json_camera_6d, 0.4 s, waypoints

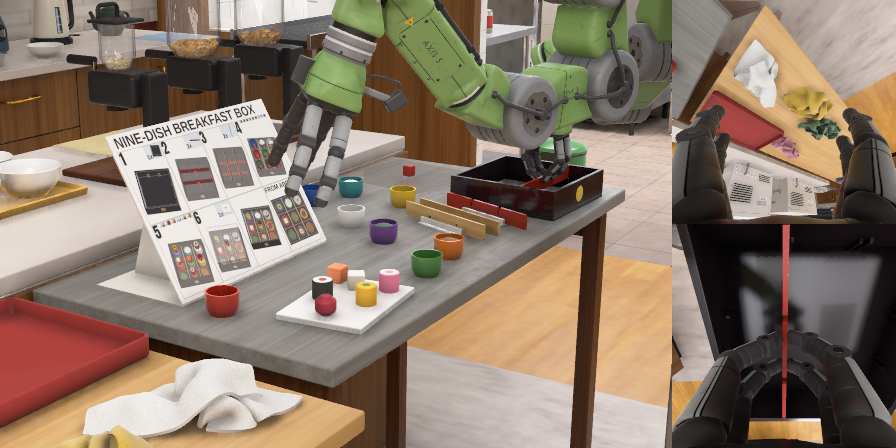R 451 -105 2409, 0 96 29, -82 -16 54, 0, tips 19 -6 146, 18 9 146, -18 8 146, -18 -7 146. L -45 -58 1330, -37 91 20, 18 28 -94, 126, tips 18 74 147, 18 -74 147, -18 -74 147, -18 74 147. Base. Camera 642, 0 -96 -28
{"right": {"position": [0.451, -0.105, 2.409], "rotation": [-0.567, 0.234, -0.790, -0.824, -0.164, 0.542], "gripper": 0.000, "thumb": [0.019, -0.006, 0.146], "index": [0.018, 0.009, 0.146], "middle": [-0.018, 0.008, 0.146], "ring": [-0.018, -0.007, 0.146]}, "left": {"position": [-0.045, -0.058, 1.330], "rotation": [0.912, 0.308, 0.270, 0.185, 0.278, -0.943], "gripper": 0.126, "thumb": [0.018, 0.074, 0.147], "index": [0.018, -0.074, 0.147], "middle": [-0.018, -0.074, 0.147], "ring": [-0.018, 0.074, 0.147]}, "base": [0.000, 0.000, 0.000]}

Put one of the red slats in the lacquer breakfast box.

{"right": {"position": [0.448, -0.103, 2.411], "rotation": [-0.567, 0.239, -0.789, -0.824, -0.157, 0.544], "gripper": 0.000, "thumb": [0.018, 0.018, 0.131], "index": [0.018, -0.027, 0.121], "middle": [-0.018, -0.026, 0.124], "ring": [-0.018, 0.025, 0.125]}, "left": {"position": [-0.045, -0.058, 1.329], "rotation": [0.913, 0.307, 0.270, 0.185, 0.278, -0.943], "gripper": 0.126, "thumb": [0.018, 0.074, 0.147], "index": [0.018, -0.074, 0.147], "middle": [-0.018, -0.074, 0.147], "ring": [-0.018, 0.074, 0.147]}, "base": [0.000, 0.000, 0.000]}
